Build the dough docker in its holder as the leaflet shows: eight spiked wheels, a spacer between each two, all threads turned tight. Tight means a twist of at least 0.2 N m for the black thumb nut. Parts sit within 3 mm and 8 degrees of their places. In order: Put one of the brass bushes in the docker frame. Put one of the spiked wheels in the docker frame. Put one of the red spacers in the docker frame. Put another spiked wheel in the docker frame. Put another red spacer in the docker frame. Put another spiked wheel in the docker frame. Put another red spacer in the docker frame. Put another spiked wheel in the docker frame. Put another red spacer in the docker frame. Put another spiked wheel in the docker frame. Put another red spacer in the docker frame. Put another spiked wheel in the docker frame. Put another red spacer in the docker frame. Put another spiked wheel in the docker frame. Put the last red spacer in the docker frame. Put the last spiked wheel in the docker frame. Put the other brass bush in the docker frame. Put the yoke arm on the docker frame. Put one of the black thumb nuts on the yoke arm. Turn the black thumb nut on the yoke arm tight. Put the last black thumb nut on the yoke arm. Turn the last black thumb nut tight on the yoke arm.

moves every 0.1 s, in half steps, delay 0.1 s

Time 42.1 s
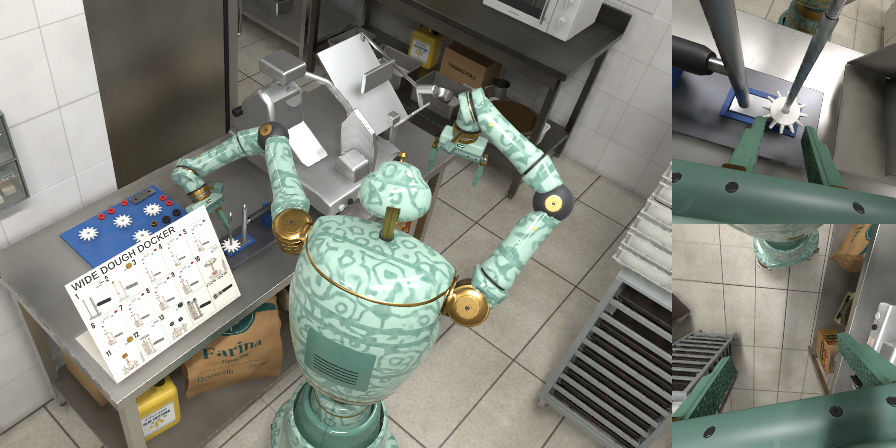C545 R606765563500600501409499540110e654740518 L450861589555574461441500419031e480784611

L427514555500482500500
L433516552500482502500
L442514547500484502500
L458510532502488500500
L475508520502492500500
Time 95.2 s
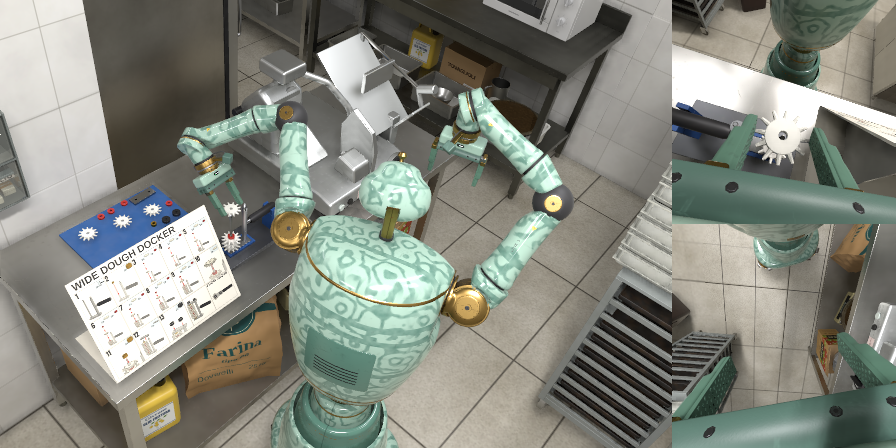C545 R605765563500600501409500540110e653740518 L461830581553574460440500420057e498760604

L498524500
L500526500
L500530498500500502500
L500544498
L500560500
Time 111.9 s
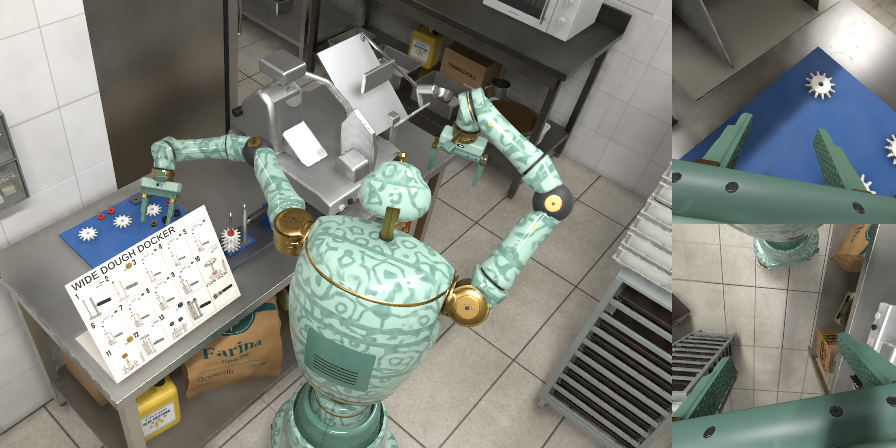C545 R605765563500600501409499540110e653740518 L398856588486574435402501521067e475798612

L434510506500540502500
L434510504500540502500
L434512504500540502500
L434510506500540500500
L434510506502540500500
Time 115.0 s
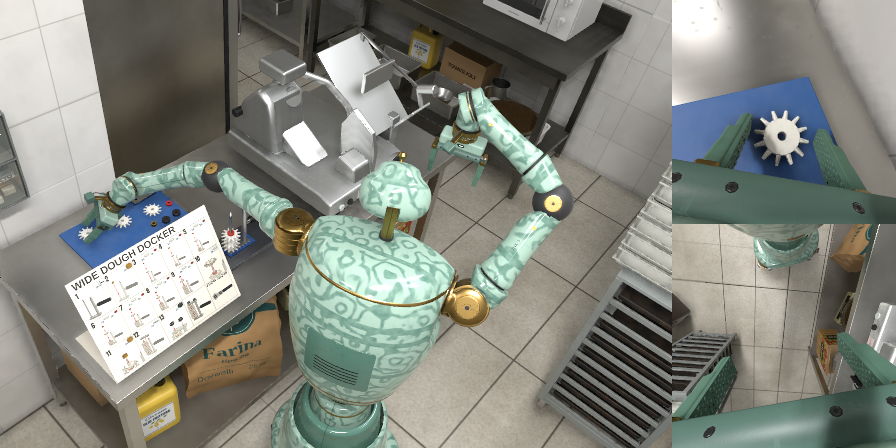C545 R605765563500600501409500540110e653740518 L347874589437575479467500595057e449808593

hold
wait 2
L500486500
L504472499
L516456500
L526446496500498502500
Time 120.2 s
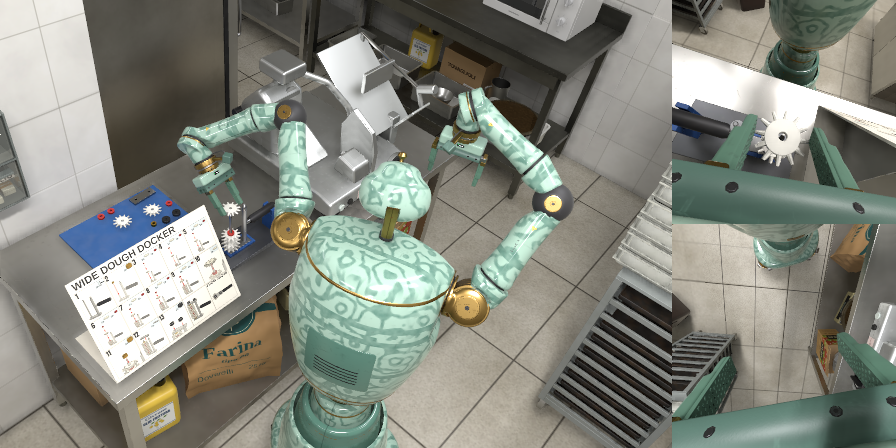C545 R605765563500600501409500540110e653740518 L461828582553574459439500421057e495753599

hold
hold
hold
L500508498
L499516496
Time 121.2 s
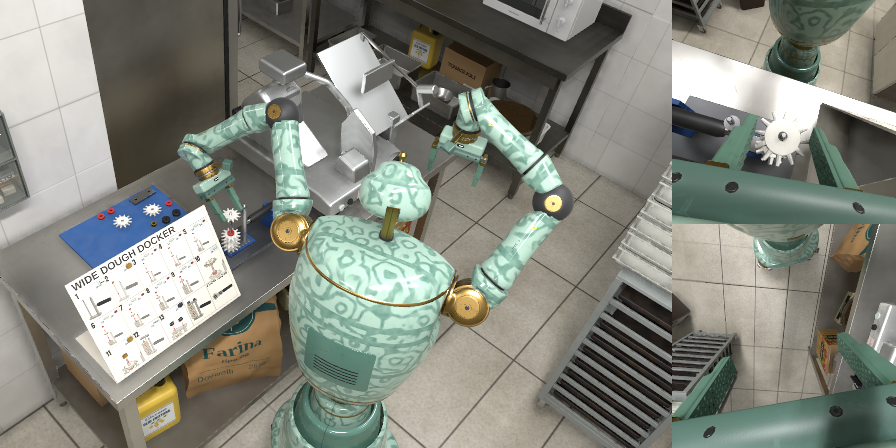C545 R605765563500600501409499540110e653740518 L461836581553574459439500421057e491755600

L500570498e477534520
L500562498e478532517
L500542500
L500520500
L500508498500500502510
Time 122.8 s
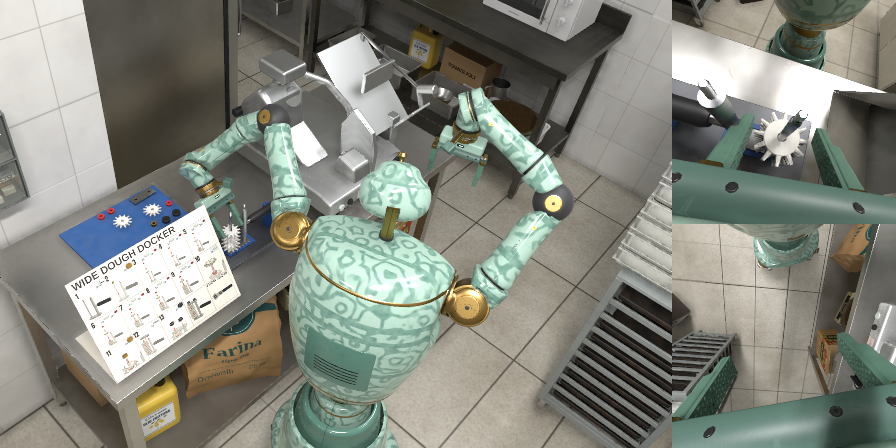C545 R605765563500600501409500540110e654740518 L461850581553574459439500421063e486762604

hold
L493492505
L480484515
L462474528
L447468536500500500468
L442476533500508500500
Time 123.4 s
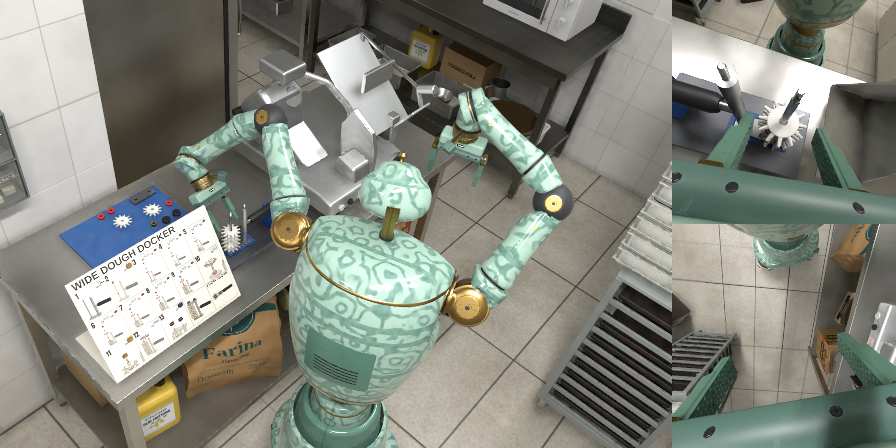C545 R605765563500600501409499540110e654740518 L452845587553574459439500421045e483762602

L445490524500516500500e467514497
L452500515500526500500e476518502
L455506511500534500500
L453508509500538500500
L447510512500540500500
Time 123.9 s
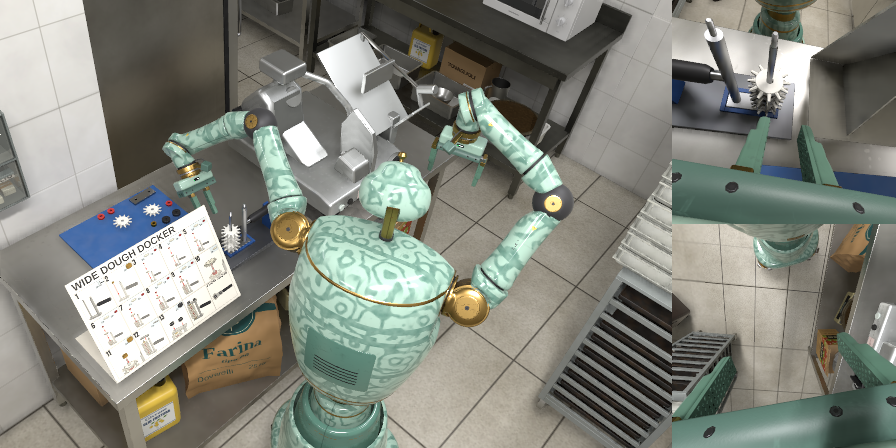C545 R606765563500600501409499540110e653740518 L440845590542574448422500437031e477767603

L443512512500540500500
L443514510500538500500e487528508
L441514511500538502500e487526506
L441514511502540502500e487524506
L441512513500540500500
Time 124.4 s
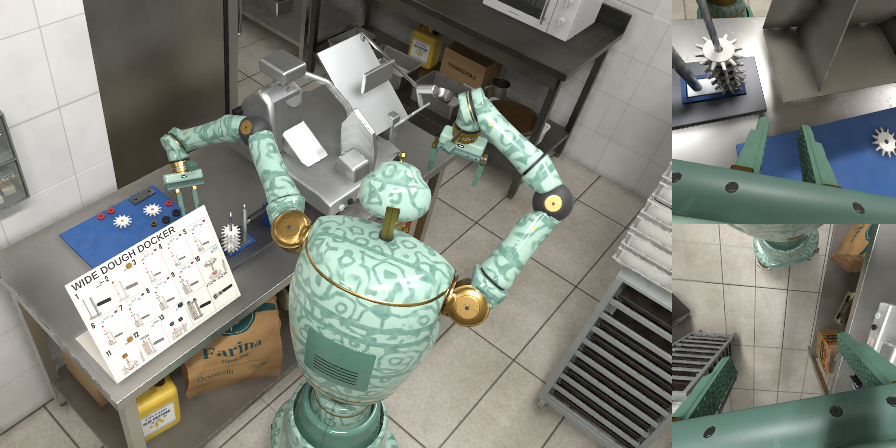C545 R605765563500600501409499540110e653740518 L424849593519574436404500472031e474775605

L441512513500540500500
L441514513500540500500
L441512513500540502500e504534514
L441512513502540502500e509538517
L442512515502540502500e510536513
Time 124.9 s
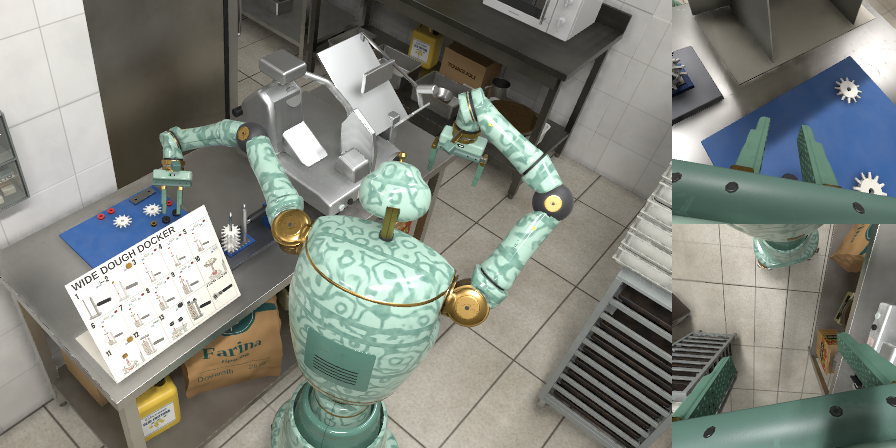C545 R605765563500600501409499540110e653740518 L408853597496574433400500506031e473783608

L442512515500540500500
L441512513500540500500e501528506
L441512513500540502500e501530508
L442512515502540502500e501526506
L442512515502540502500e503528506
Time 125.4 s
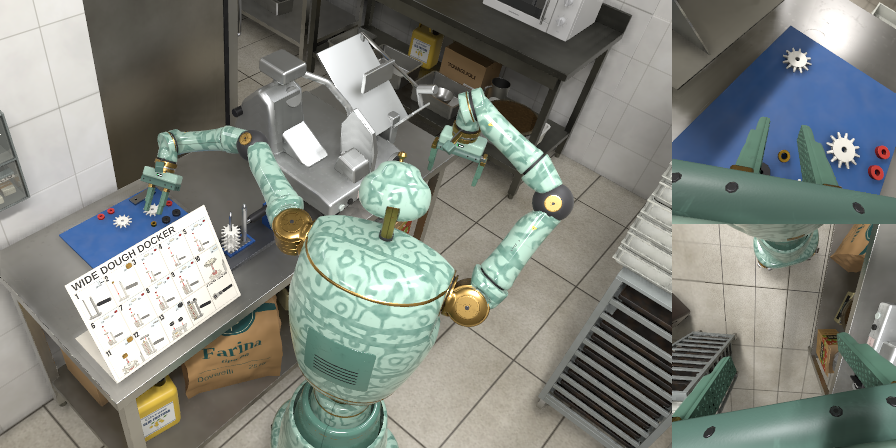C545 R605765563500600501409499540110e653740518 L393856600473574439409500541031e472791609

L442512515500540500500e496528503
L442512515500540500500
L442514515502540502500
L442512515502540502500e494520499
L442512515500540502500
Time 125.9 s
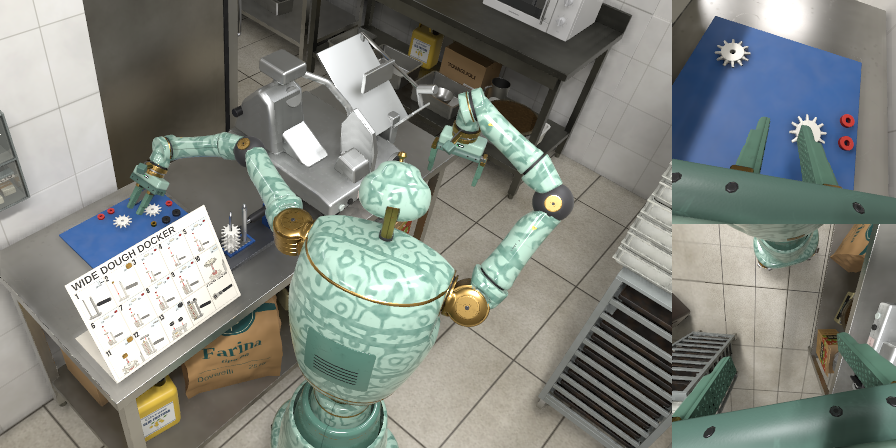C545 R605765563500600501409499540110e653740518 L380859603455574450426500567031e470797609

L442512515500540500500
L442512515500540500500
L442512515502540502500
L444512516502540502500
L446512516502538500500
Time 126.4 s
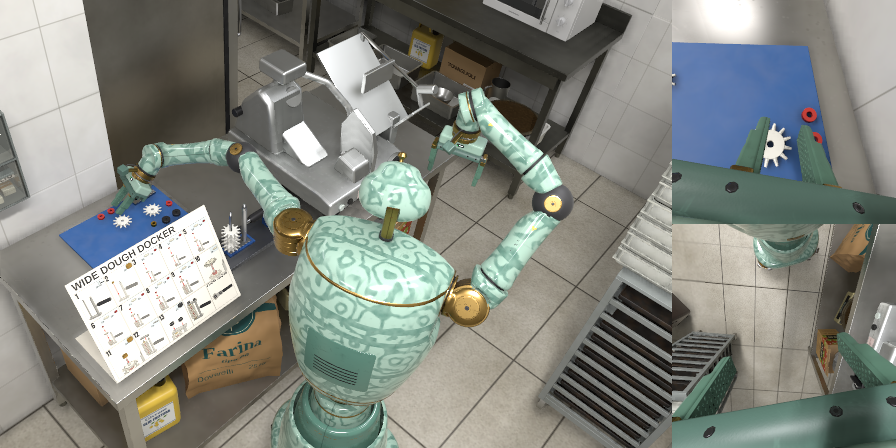C545 R605765563500600501409499540110e653740518 L365863607441574469453500589031e463799605

L449512514500536500500
L457510510500530500500
L469506509502524502500
L482502505502514502500
L494500501
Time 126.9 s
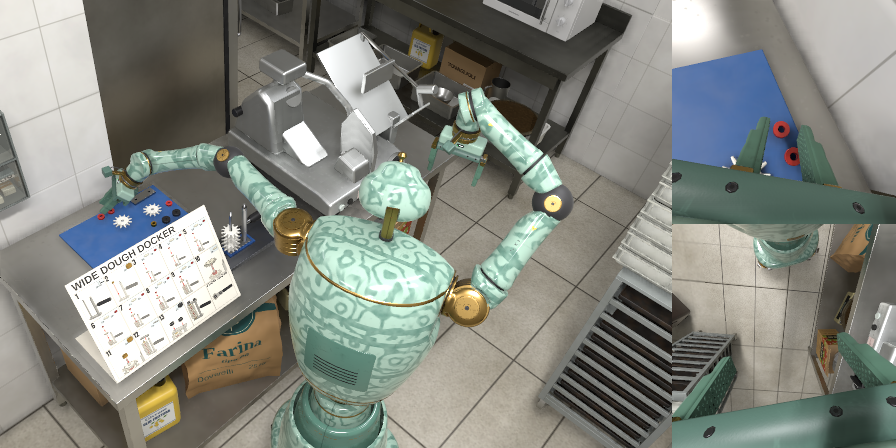C545 R605765563500600501409499540110e653740518 L355865610435574484476500597031e456800600

hold
hold
L496506499
L492514497
L487528494
L485536494
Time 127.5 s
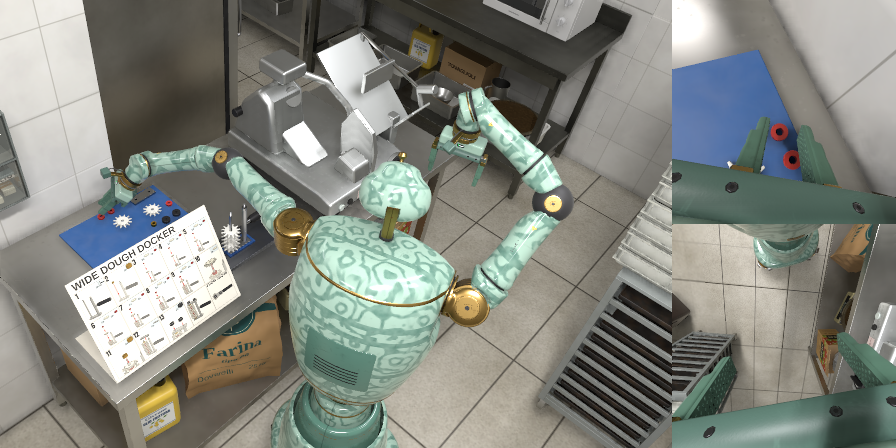C545 R605765563500600501409499540110e653740518 L353868609435574484476500597031e454803599

L488530498
L494522499
L500512500
L500506498
hold
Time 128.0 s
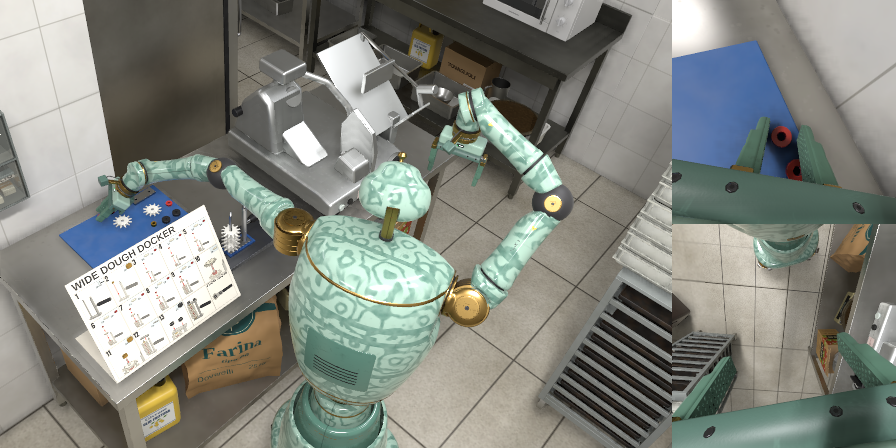C545 R605765563500600501409499540110e653740518 L352873609435574484476500597031e452808597

hold
L500500500500500498486
hold
hold
hold
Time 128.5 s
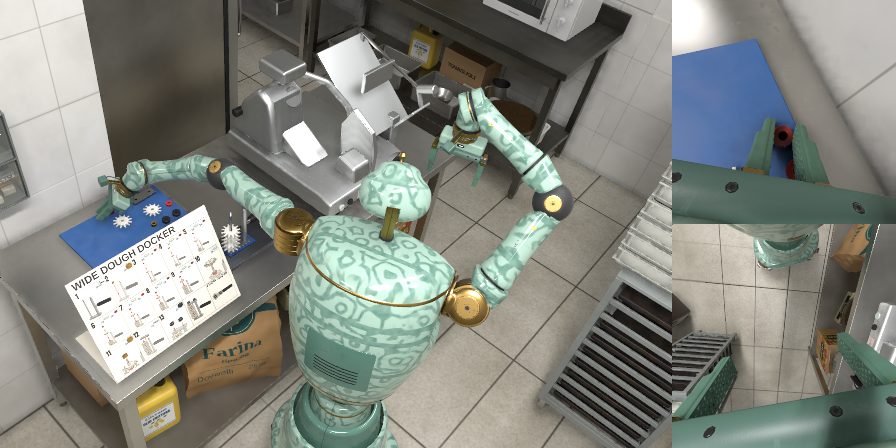C545 R605765563500600501409500540110e653740518 L352873609435575484476500597020e452808596

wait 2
L502486498
L504470497
L516454496
L527446490500498502500
L529454490500486502500
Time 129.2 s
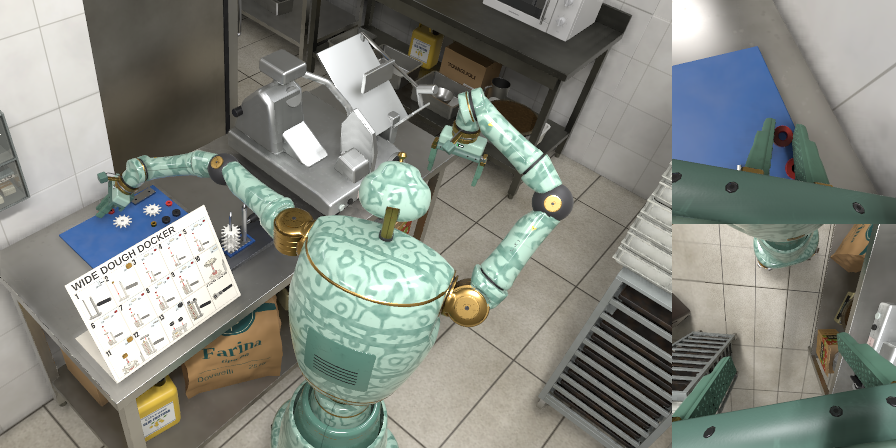C545 R605765563500600501409500540110e653740518 L355865608435575484476500597020e456800600

L527470490500472500500
L534478487500466500500
L548476485500464500500
L560470481498462500500
L566468478498460500500
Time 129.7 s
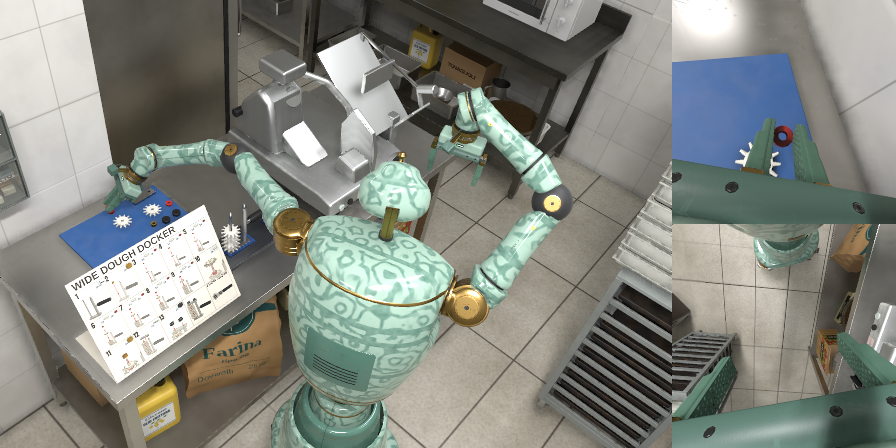C545 R605765563500600501409500540110e653740518 L365858605442574467449499586020e465798606

L566470478500458500500
L566470478500458498500
L566470478500458498500
L568470478500460498500
L568470478498460500500
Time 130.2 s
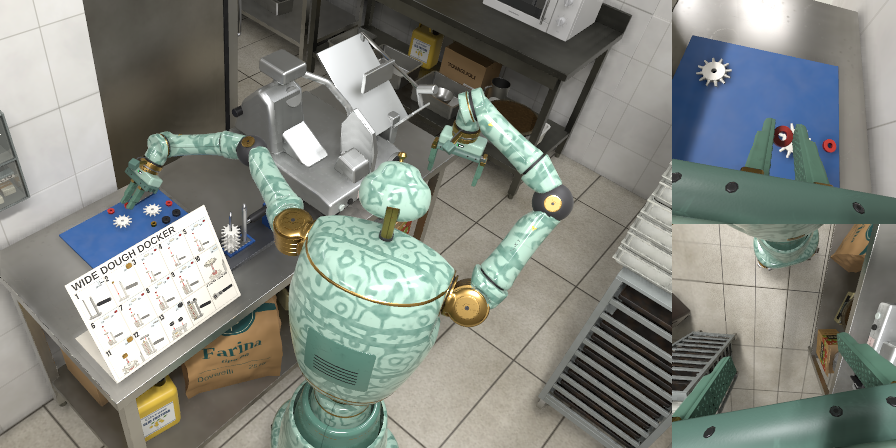C545 R605765563500600501409500540110e653740518 L383850600458575449422499563020e474794611

L566470480498458500500
L566470480500458498500
L566470480500460498500e514468500
L568470478500460498500e516468500
L568470480500460498500e518472499
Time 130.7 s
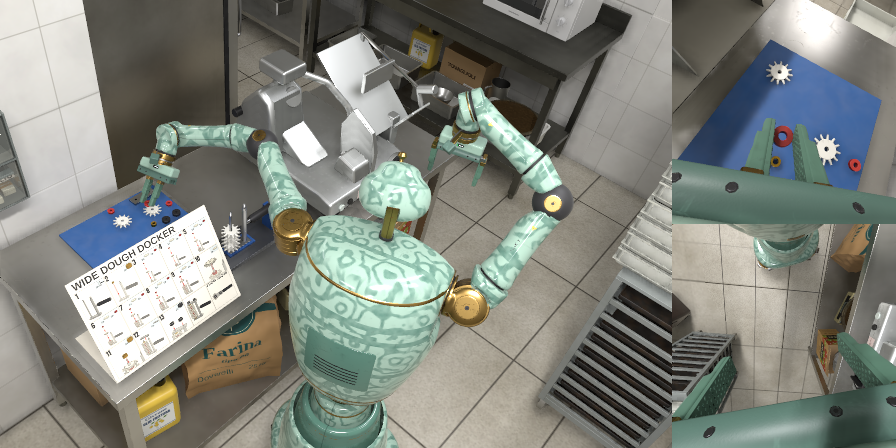C545 R605765563500600501409500540110e653740518 L400842596478575437405499532020e480788612

L566470480500458498500e512476498
L566470480500458498500e514470498
L566470478500458500500e518468495
L568470480500460500500e516468496
L568470482498460498500
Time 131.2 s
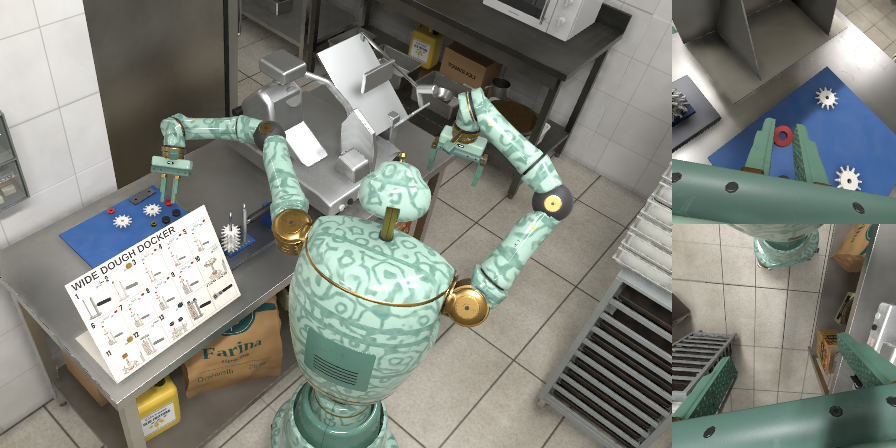C545 R605765563500600501409500540110e653740518 L417835591502575434400499497020e485780612

L566472482500460498500
L562472483500460498500
L560474483500460498500
L552478484500460498500
L545484487500460498500
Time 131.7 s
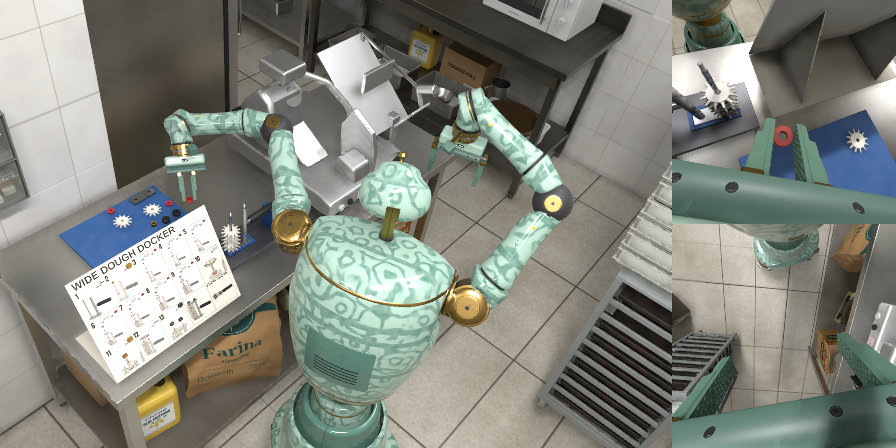C545 R605765563500600501409500540110e653740518 L432828588523575438406500466020e489773610

L539488490500464498500e492474487
L541492490500468498500e500474488
L558494483500470500500e523472491
L578496478500468500500
L584500478500466500500
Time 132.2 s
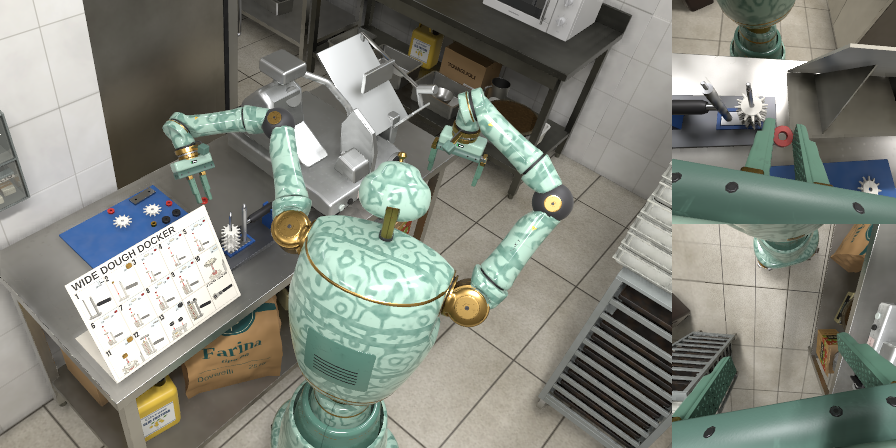C545 R605765563500600501409500540110e653740518 L445826585541575447421500439020e494766607

L578508478500464498500
L558510485500470498500
L539510490500478498500
L519504495500488500500
hold
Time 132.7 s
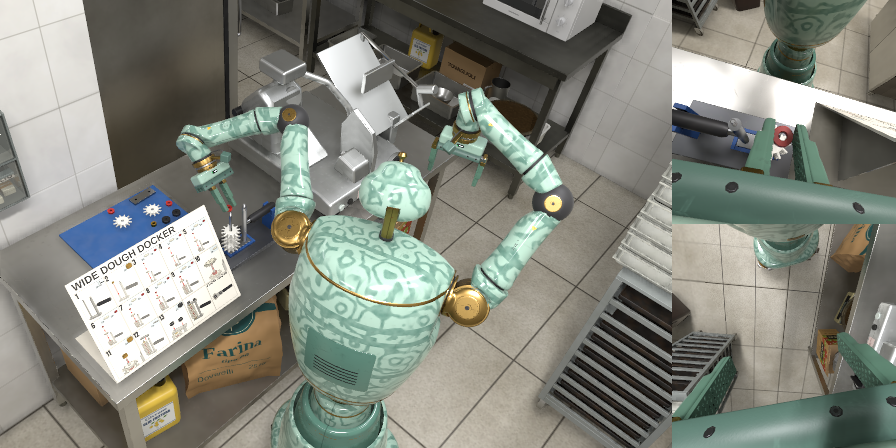C545 R605765563500600501409500540110e653740518 L460828581553574459439500421020e500764607

hold
hold
L500510498
L500518498
L500524498
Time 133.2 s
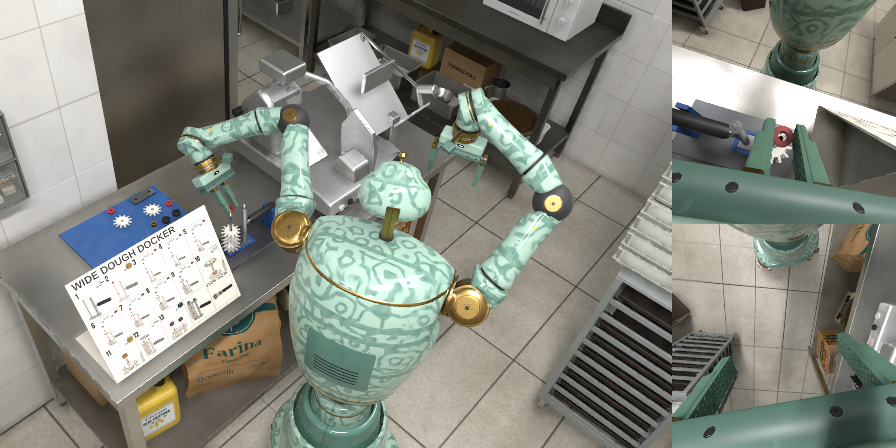C545 R606765563500600501409499540110e653740518 L461830581553574460439500420020e500765607

L498526498
L500530498
L500536500
L500552500
L500564498e486534514
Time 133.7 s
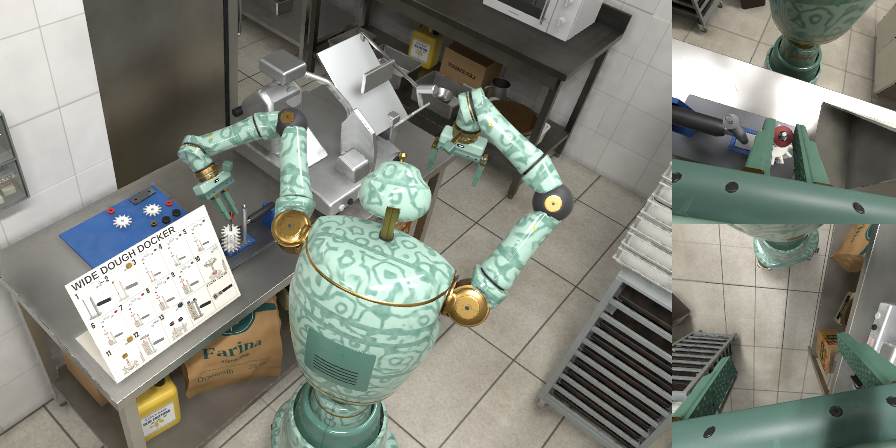C545 R606765563500600501409499540110e653740518 L461839581553574460439500420020e498771610

L500556498
L500538498
L500520498
L500508498500500500508
hold
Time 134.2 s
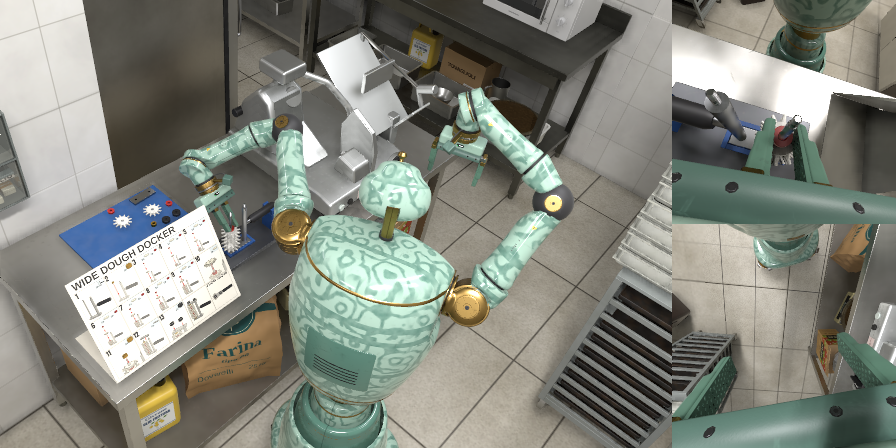C545 R606765563500600501409500540110e654740518 L461848581553574460440500420020e496776612

L500500500
L500500500
hold
hold
hold
L493492505
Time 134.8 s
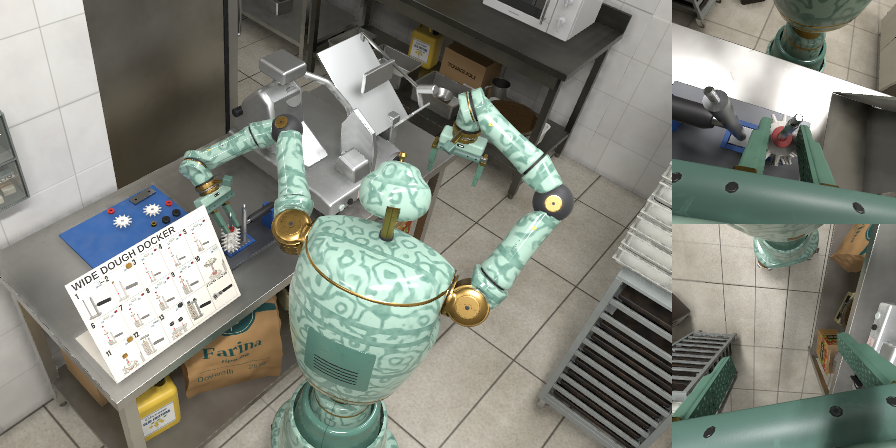C545 R605765563500600501409500540110e654740518 L461849581553574460440500420028e495776612

L482484513
L465476523
L452472529500502500539
L453482525500512500500
L460496516500524500500
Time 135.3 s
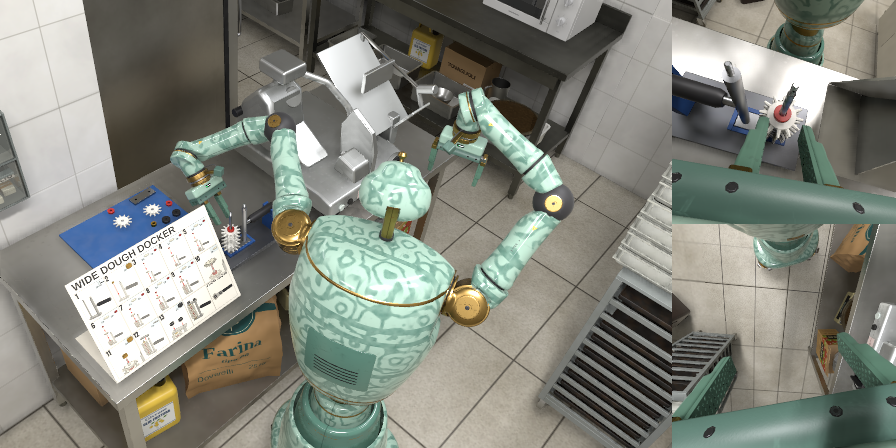C545 R605765563500600501409499540110e654740518 L451843586552574458437500422064e489774610

L459506510500532500500
L453510511500536500500
L449514512500536500500
L447516514500538500500
L445514514500538502500e489526506
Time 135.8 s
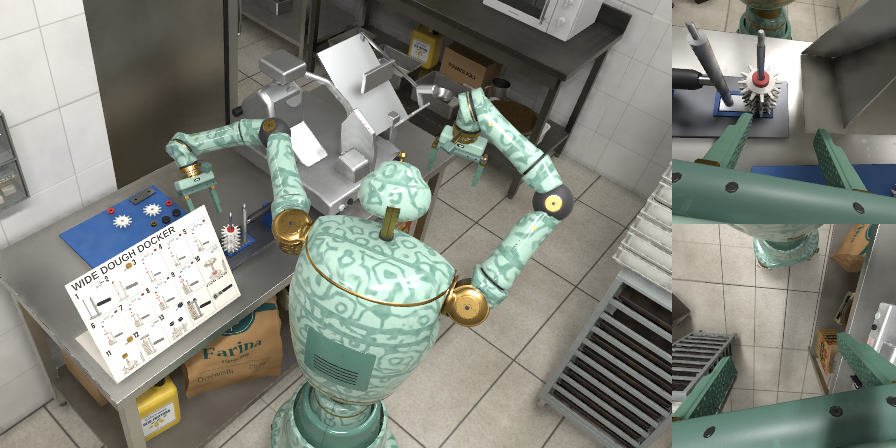C545 R605765563500600501409499540110e654740518 L439846589537574444416500446067e487781612

L445514514500538502500
L445514512502538500500
L445514512502538500500
L445516512500538502500
L445516514500538502500
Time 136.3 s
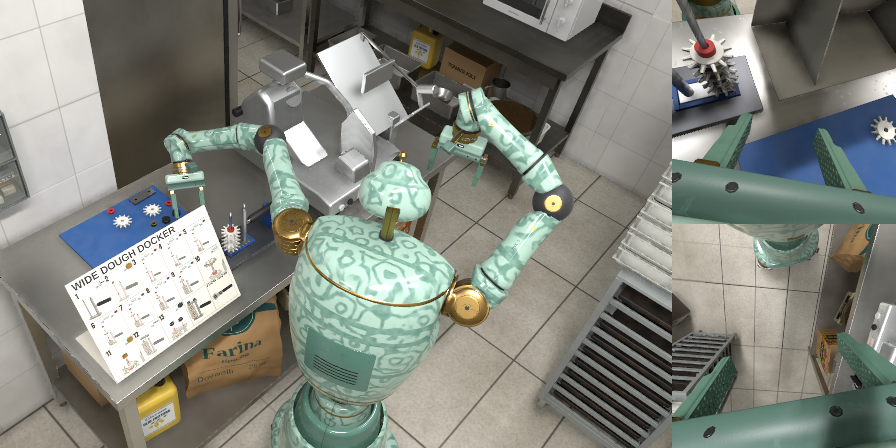C545 R605765563500600501409499540110e653740518 L425850593516574435403500477067e484789613

L446514516500538500500
L445514514500538500500
L445514514500538502500
L445514514500538502500e494520501
L443514514500538502500
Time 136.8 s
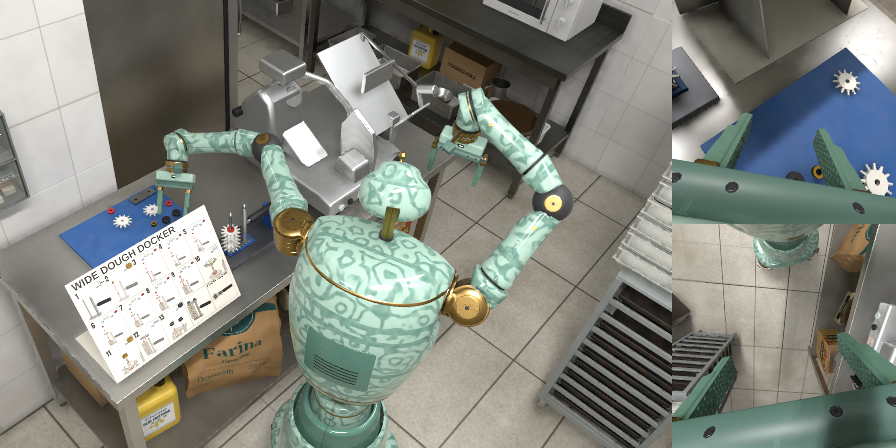C545 R606765563500600501409499540110e653740518 L409855597491574433401501514067e482796614

L443516514502538500500
L444514516502540500500
L446514516500540502500
L446514516500538502500
L445514514500538502500
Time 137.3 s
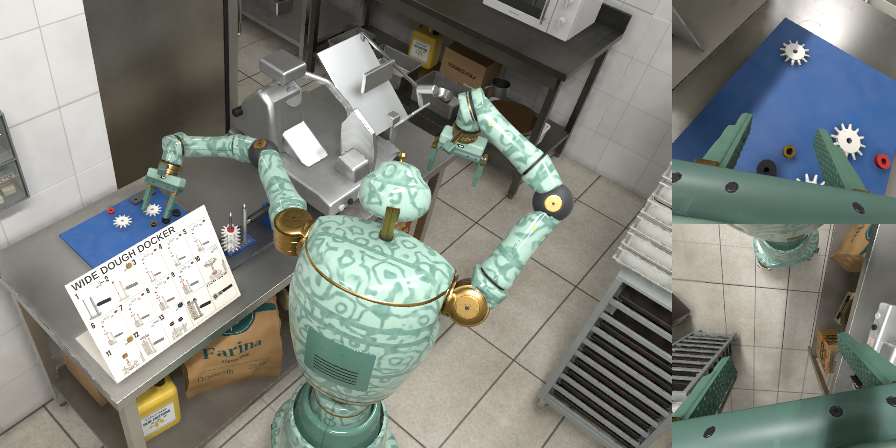C545 R606765563500600501409499540110e653740518 L396858600471574439410501543067e479802613

L444514516500538500500
L444514516500538500500e487506494
L446514516502538502500e487504496
L446514516502538502500
L448514516502538502500
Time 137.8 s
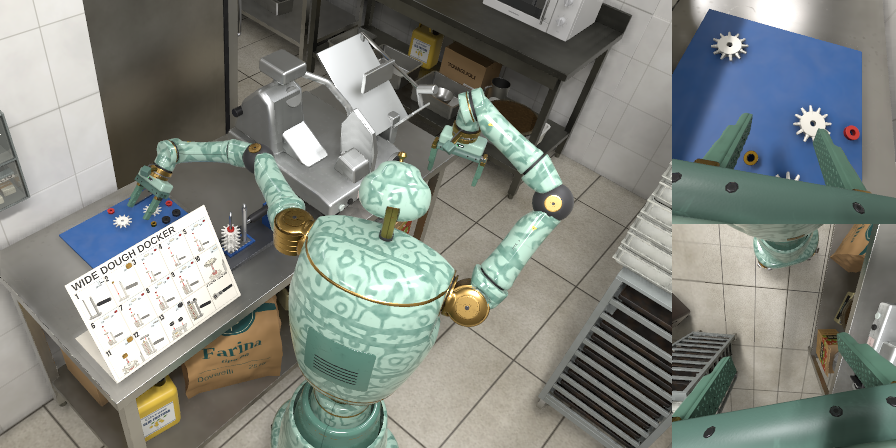C545 R605765563500600501409499540110e653740518 L382862604453574452429500571067e475805612

L450514516502536500500
L457510512500530500500
L469506509500522502500
L482502505502512502500
L494500501
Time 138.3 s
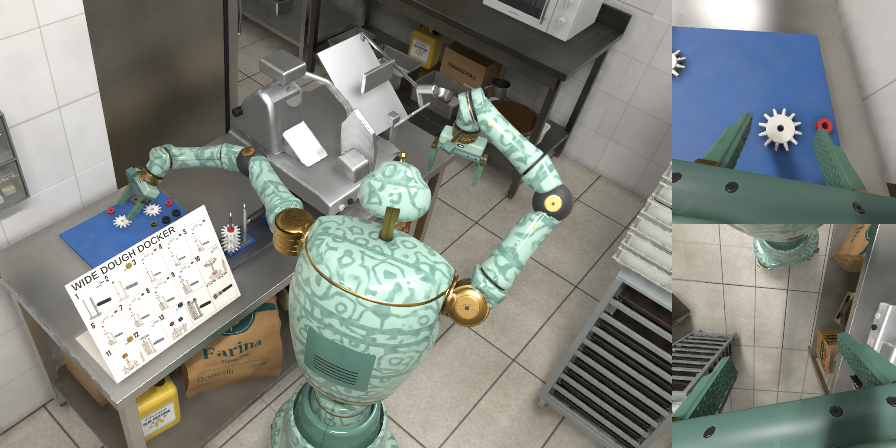C545 R605765563500600501409499540110e653740518 L372865607443574465447500585067e472806610

L500500498500502500500
hold
hold
L497506496
L493514493
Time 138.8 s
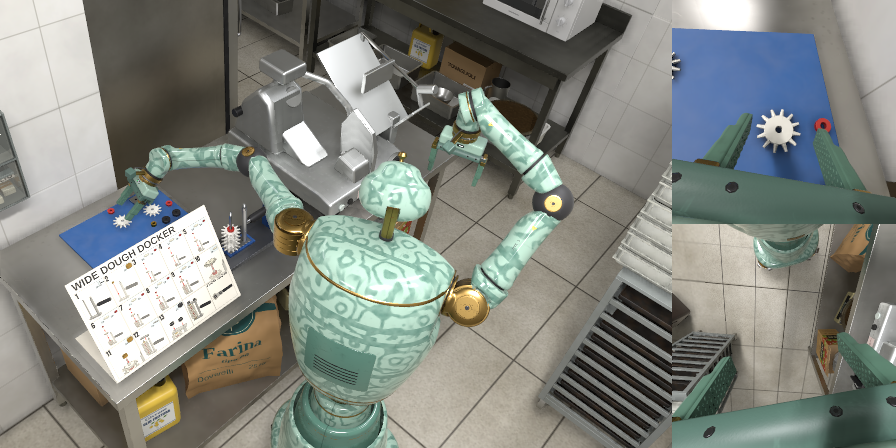C545 R605765563500600501409500540110e653740518 L372865607443574465448500585067e472806610

L488528490
L486536488502502500500
L489532492
L495522495
L500512498
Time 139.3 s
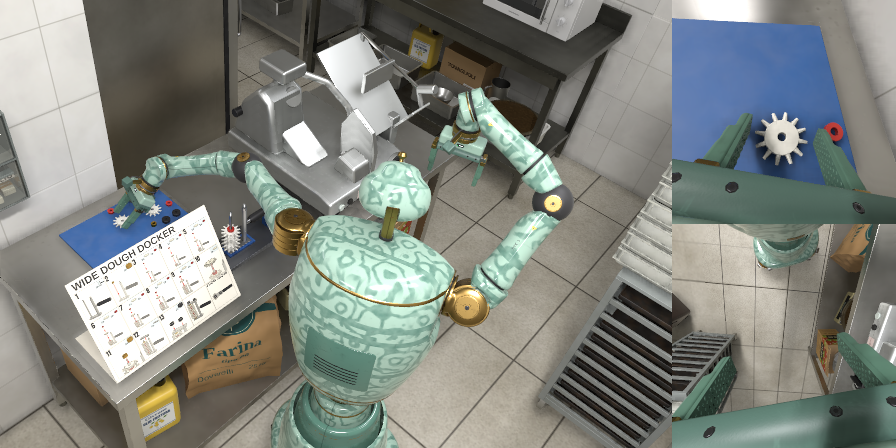C545 R605765563500600501409500540110e653740518 L369873605443575466449500586067e469811608

L500506500
L500502500
hold
L500500500500500500486
hold
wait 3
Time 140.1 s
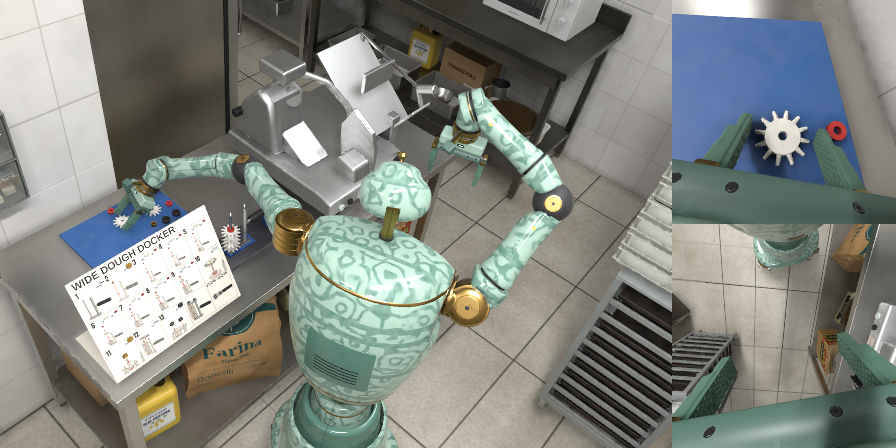C545 R605765563500600501409500540110e653740518 L370874605443575466449500586057e468812608

hold
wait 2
L502488498
L504472497
L514452496e516458512
L523442491500498500500e529452516
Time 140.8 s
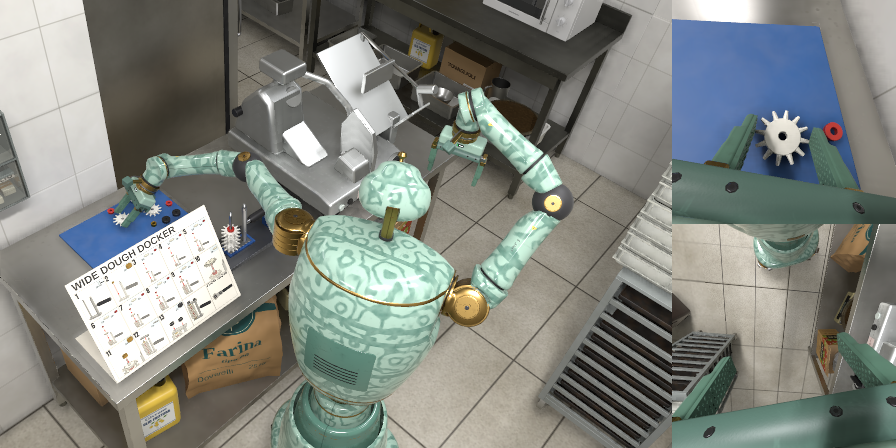C545 R605765563500600501409500540110e653740518 L371869605443575466449500586057e470807609

L527452490500486500500e524472511
L529468490498472500500e509494505
L536474487498464500500
L546472483500462500500
L556466482500460500500
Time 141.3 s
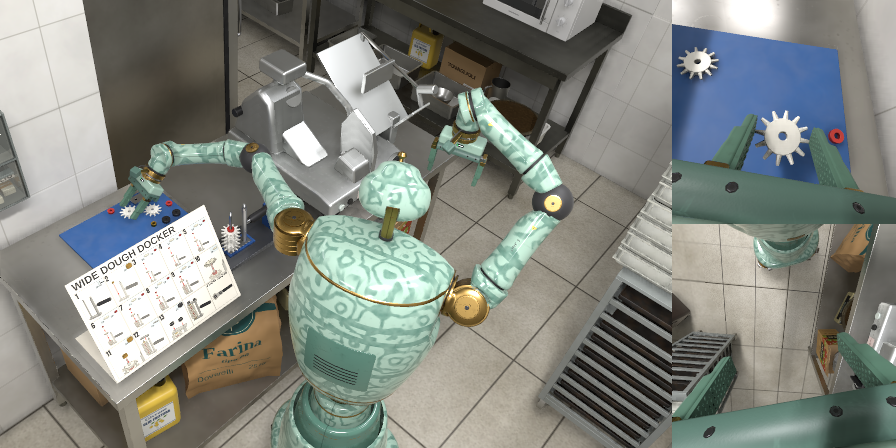C545 R605765563500600501409500540110e653740518 L380859602452575454431499572057e475802612

L560466481500460500500
L560466479500460500500
L560466479500460498500
L560464479498460498500
L562466481498458498500
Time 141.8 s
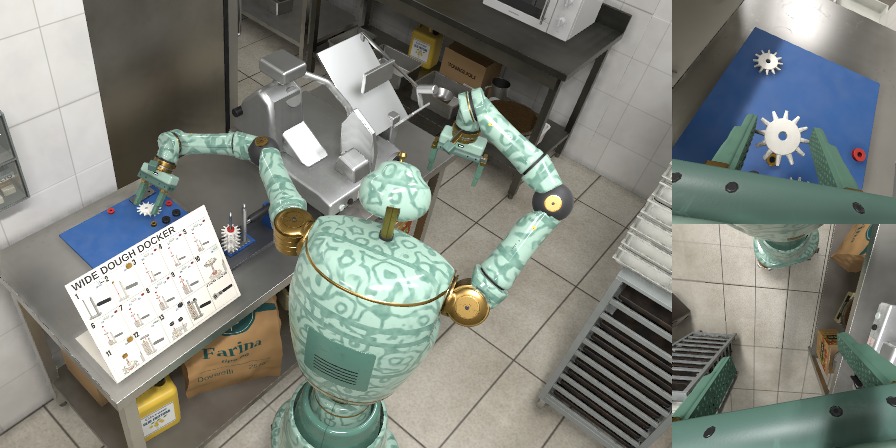C545 R605765563500600501409500540110e653740518 L395850597470575441410499544057e481797613

L562466481500458500500e510468501
L562466481500460500500e510466501
L562464479500460498500e510464497
L560464481500460498500
L560464481500460498500
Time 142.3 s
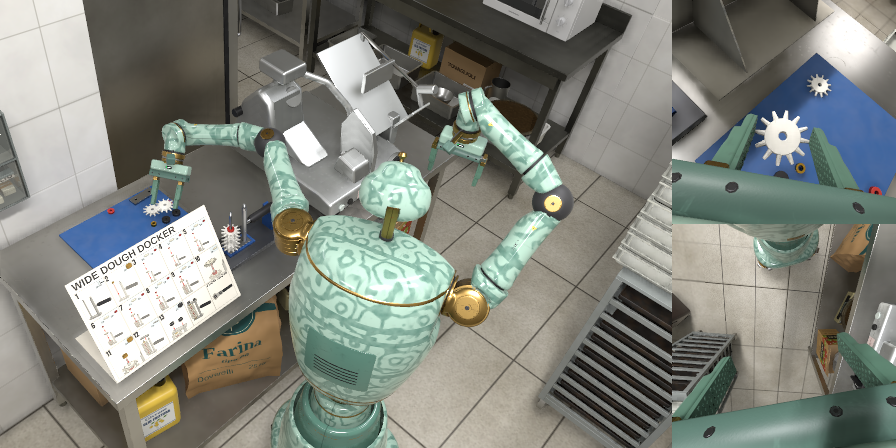C545 R605765563500600501409500540110e653740518 L411841593493575434401499510057e485788613

L560466481500460498500
L562466483498458500500
L562466483498458500500
L560466481500460498500
L556468484500462498500
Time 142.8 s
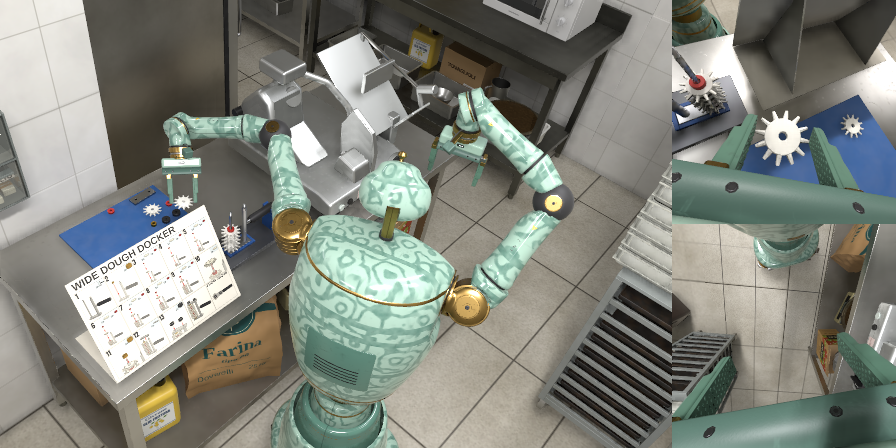C545 R605765563500600501409500540110e654740518 L427832589516575436403499475057e488780612

L550472484500460498500e502460486
L547478487500460498500e496462484
L541484490500462498500e494466485
L541486490500464500500
L556488484500466500500
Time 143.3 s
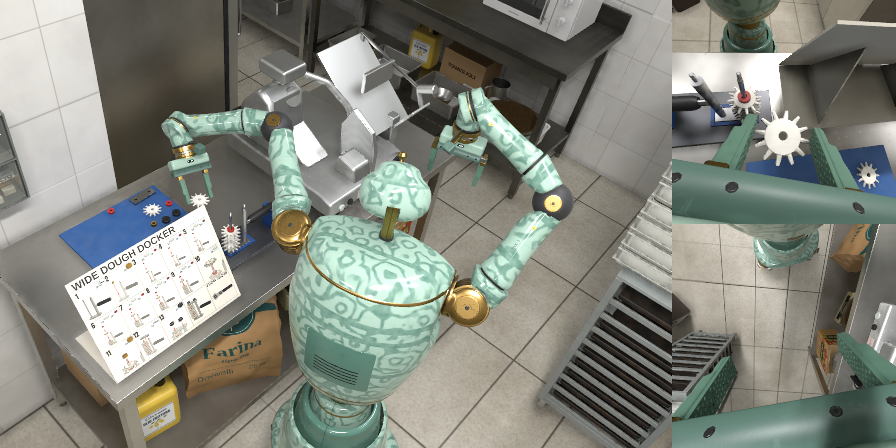C545 R605765563500600501409500540110e653740518 L439827587537575445417500444057e489771609

L574490479500468500500
L584498478500468498500
L582506478500466498500
L562510483500472498500
L541510488500480500500
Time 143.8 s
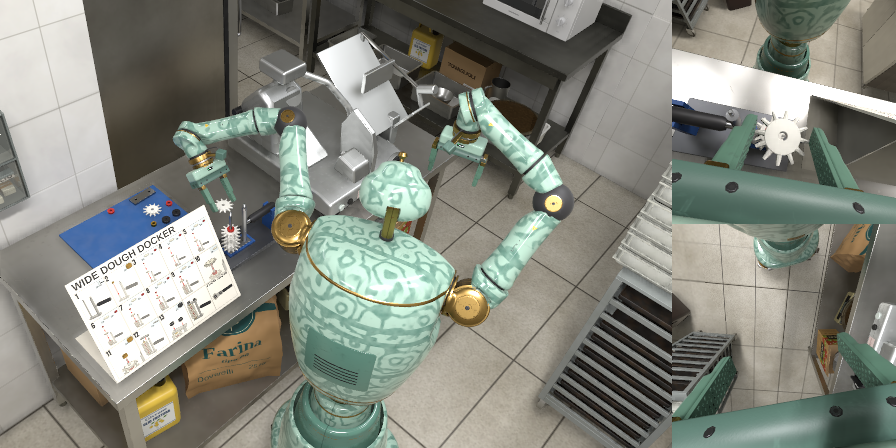C545 R606765563500600501409500540110e653740518 L458827582551574457436500423057e499766608

L519506493
hold
hold
hold
L500508498
L500516498
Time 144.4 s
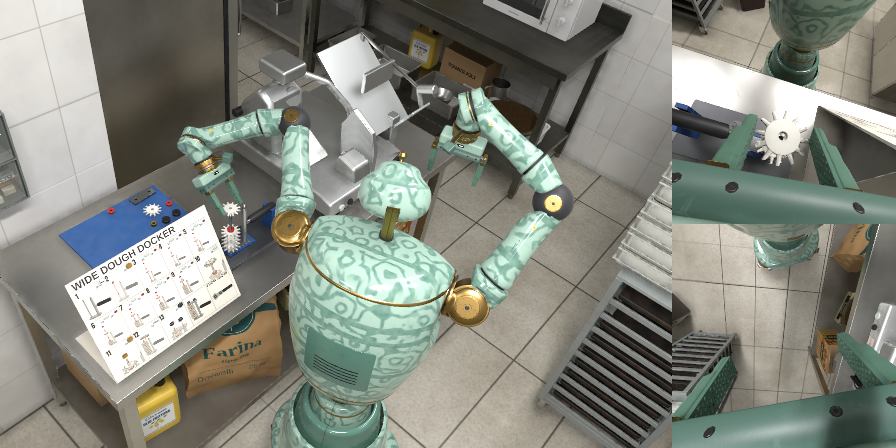C545 R605765563500600501409500540110e653740518 L460828581553574459439500421057e500767609

L500522498
L500526500e492508503
L500528500e497510505
L500532500
L500544498
